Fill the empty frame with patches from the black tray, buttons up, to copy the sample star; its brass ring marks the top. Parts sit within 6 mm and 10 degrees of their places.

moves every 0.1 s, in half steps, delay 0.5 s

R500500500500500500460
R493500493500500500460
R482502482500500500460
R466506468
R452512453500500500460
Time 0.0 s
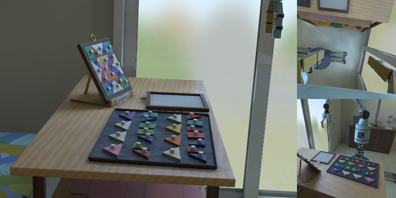C515 R638564793500600500503500600176e674381741

R439516439500500500460
R430518432500500500460
R427520428500500502460
R427522426498500502460
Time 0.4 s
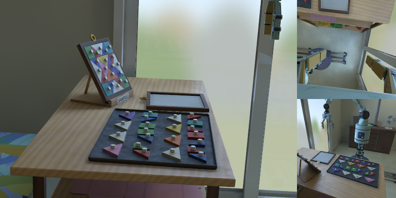C515 R634565790500600500503500600150e671381739

R427524426498498502460
R425526428496500502460
R425526426496500502462
R427526428
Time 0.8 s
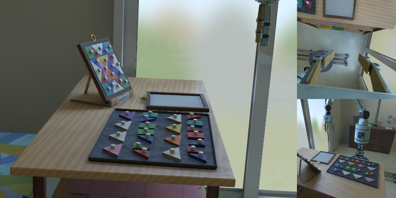C515 R620569776501600501504499600092e660382732

R427528426
R425530428
R425530428
R427530426
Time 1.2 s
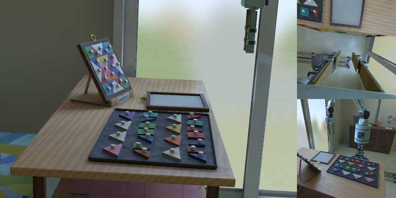C515 R604574760501600501503499600034e647386724

R425530426
R425530426
R425532428
R425530428
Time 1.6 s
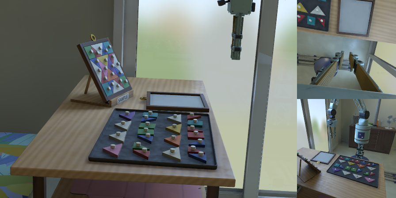C515 R588580744502600501503499600025e634391716

R425532426
R425534426
R425534426
R425534428
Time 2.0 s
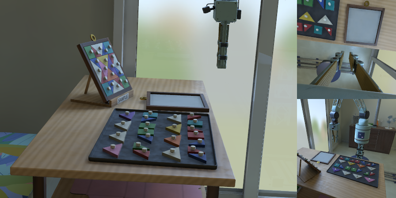C515 R572587728502600501503499600025e622398706

R425534428
R425534428
R425534426
R425536426
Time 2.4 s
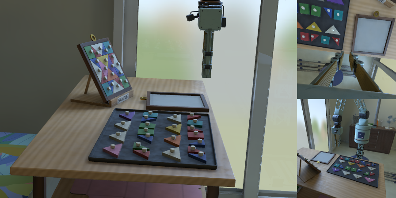C515 R556594712502600501503499600025e610406695

R425536428
R425536428
R425536428
R423536428
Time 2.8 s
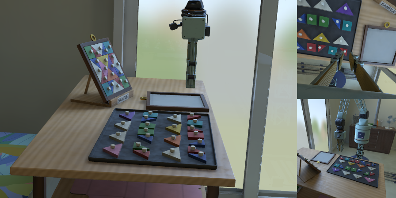C515 R541601697502600501503499600025e600416684

R428536432
R434532437
R446528450
R457522461
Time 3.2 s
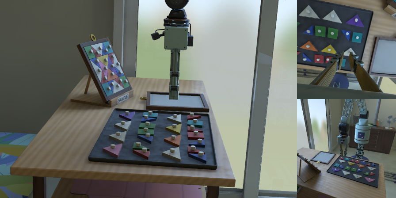C515 R525609681502600501503499600025e590427673

R471516473
R480508484
R489504493
hold
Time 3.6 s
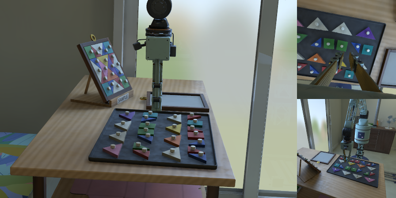C515 R511616667502600501503499600025e584439664

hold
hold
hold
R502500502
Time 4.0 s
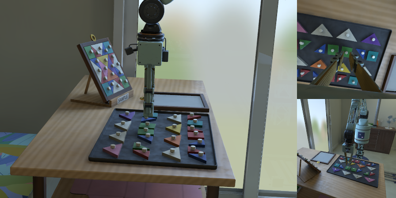C515 R506618663501600500503500600025e582443661

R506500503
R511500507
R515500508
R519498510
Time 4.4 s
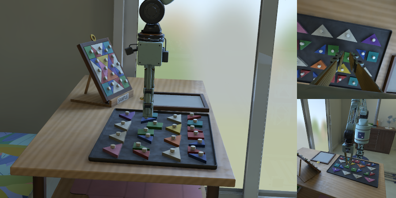C515 R506618663500600500503500600025e582443661

R515498506
R509498505
hold
hold
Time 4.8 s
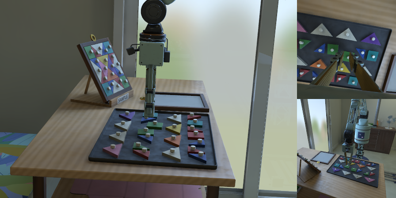C515 R508618664500600500503500600025e582441662

hold
hold
R504508504
R511514505
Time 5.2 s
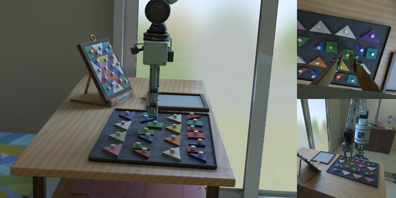C515 R511618665500600500503500600025e583440663

R511522507
R509524505
R504528504
R502526500
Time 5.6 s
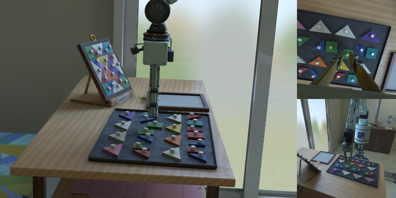C515 R511618666500600500503500600025e583440663

R500520500
R498514500
hold
hold
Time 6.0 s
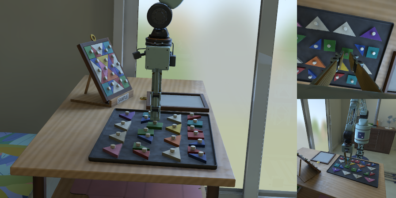C515 R513624667500600500503500600025e582443664

R502498500500500500485
hold
R500500500
hold
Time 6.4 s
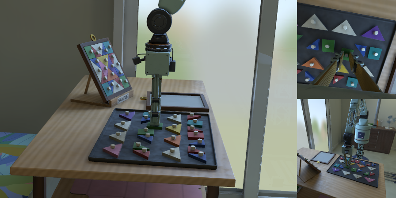C515 R513627667500600500503500600025e581446664

hold
R500500500500500500495
hold
hold
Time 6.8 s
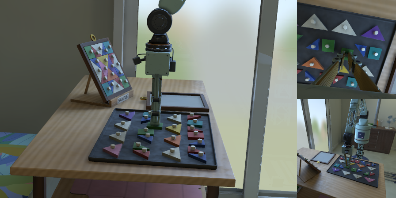C515 R513627667500600500503500600014e581445664

R500478500
R500456502
R500448514
R501460530
R502472554500498498500
R502480574500496500500
R502492588500496500500
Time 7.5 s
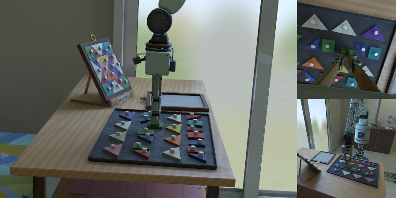C515 R513624667500600500503500600014e582442664

R505498598500496500500
R503498600502496500500
R503500600502496500500
R503500598502496500500
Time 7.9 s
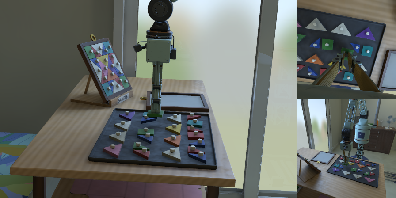C515 R513615675500600500502500600014e585437671

R503502600502496500500
R503500600502496502500
R503502598502496502500
R502504590504496502500
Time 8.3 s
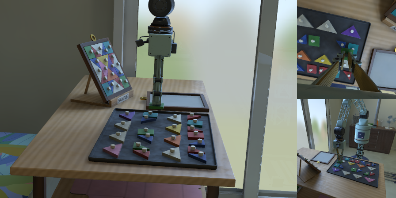C515 R514615696500600499499501600014e587438686

R501508580
R503512564504498500500
R502514550502498500500
R502516532
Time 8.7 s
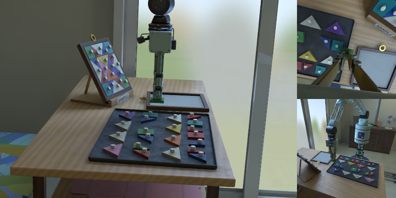C515 R515615717500600499496501600014e589441700

R500512520
hold
hold
hold
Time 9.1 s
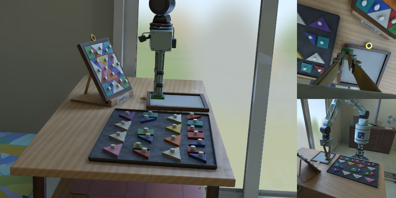C515 R515617734500600499494501600014e590445709

R500500500
hold
R500506500
R500518500500498500500
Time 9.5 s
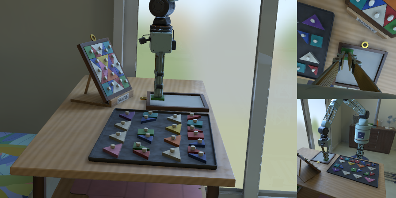C515 R515619737500600500493500600014e590446710

R500526500
R500528500
R500520498
R498514496
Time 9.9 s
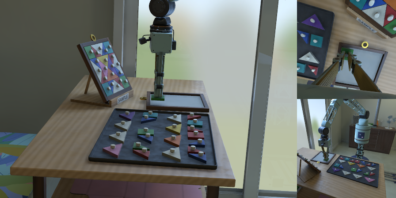C515 R515619737500600500493500600014e589447710

R498508496
R498506498
R500504500500500500511
hold
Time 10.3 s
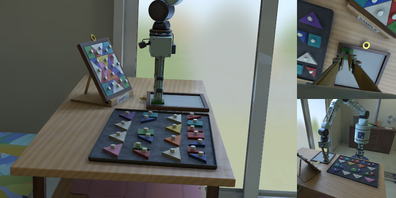C515 R515624737501600500492500600014e588451711

hold
hold
hold
hold
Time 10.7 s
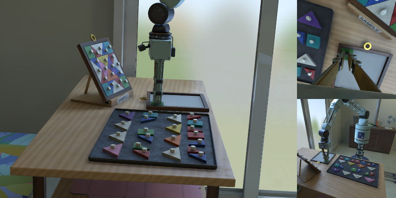C515 R515626737500600500492500600014e587452710

hold
hold
R500480500
R500462498
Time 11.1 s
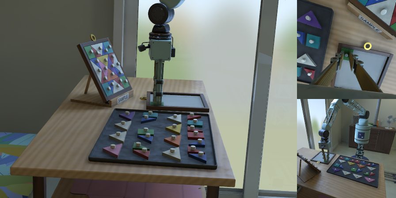C515 R515626737500600500492500600025e587452710

R498454484
R494462468
R490474445
R488482427
R486492411
R485498403
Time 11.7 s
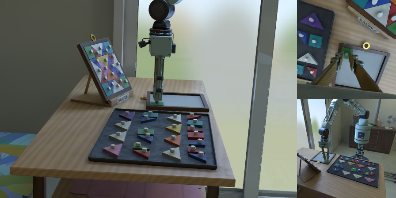C515 R515619736500600500492500600025e589447709

R483502407
R485506417
R489510435
R492510451
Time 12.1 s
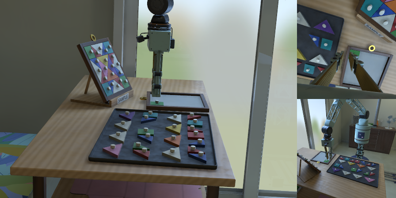C515 R512615721500600501493499600025e588442699

R494510466
R498508480
R499506492
hold
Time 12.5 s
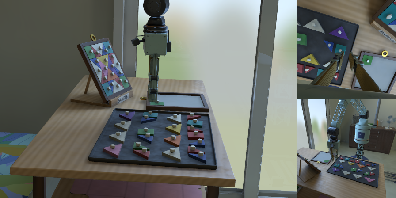C515 R509616703500600501492499600025e585442687

hold
hold
R500514500
R500530500
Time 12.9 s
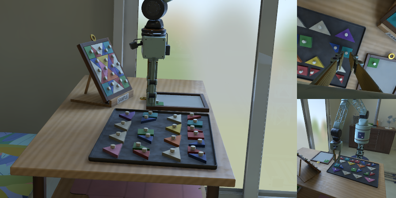C515 R509618698500600501492499600025e584444684

R498538500
R498530500
R500522500
R500514500
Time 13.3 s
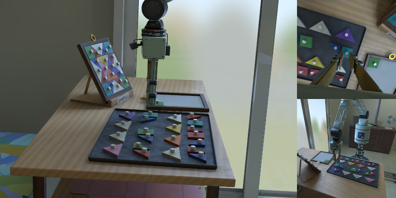C515 R509619698500600500492500600025e583444684

R500506500
hold
R502500500500500500485
hold
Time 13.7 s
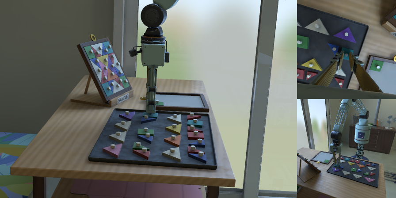C515 R508626698501600500492500600025e581450685

hold
hold
hold
hold
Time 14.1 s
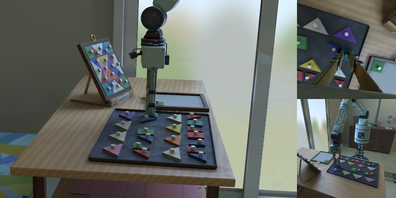C515 R508627698500600500492500600025e581450685

R500478500500500500495
R500456504
R502446516
R502460536
R505472562
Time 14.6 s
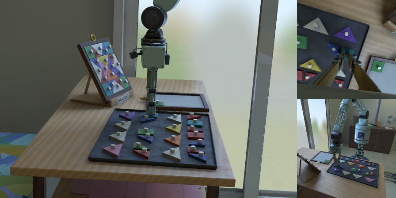C515 R509627698500600500492500600014e581450685

R507480582498498500500
R507492600
R509498610500498500500
R509502614502498500500
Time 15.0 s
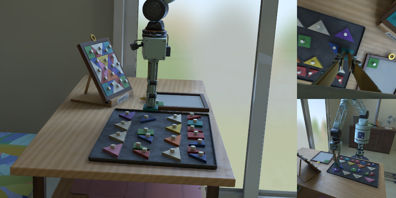C515 R509617702500600501492499600014e584443687

R509500614502496500500
R509500614
R509500614504498502500
R509500614504498502500
